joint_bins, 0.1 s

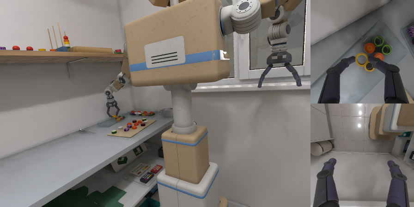R joints -31 128 14 139 -51 5 66, 248 -381 262, 0 0 -100, 0 100 0, 126, tips 0 -74 146, 0 74 147. L joints 33 42 88 32 33 -56 30, 209 791 54, 23 23 -95, 88 -47 10, 29, tips 0 22 146, 0 -24 147. Torso joints 691. Base. Camera -714 -370 381, 79 59 -18, 58 -81 -12

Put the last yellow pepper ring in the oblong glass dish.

128 128 128 128 128 128 128 255 128 128 128 128 128 128 121 140 124 98 107 141 153 29 128 128 128 128 128 128 128 128 128 128
